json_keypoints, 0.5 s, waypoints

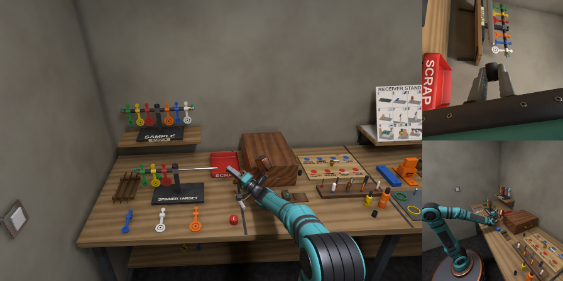R 629 -120 156, 94 24 23, -29 29 91, 19. Base. Camera -215 454 939, 74 -42 -52, -51 -86 -4
{"arm": {"points": [515.6, -149.1, 128.9, 634.5, -126.1, 138.4, 623.3, -114.7, 173.6]}, "base": [0.0, 0.0, 0.000]}

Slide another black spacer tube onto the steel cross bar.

{"arm": {"points": [538.0, -126.2, 123.0, 652.7, -102.3, 150.8, 645.6, -98.3, 169.1]}, "base": [0.1, 0.1, 0.000]}
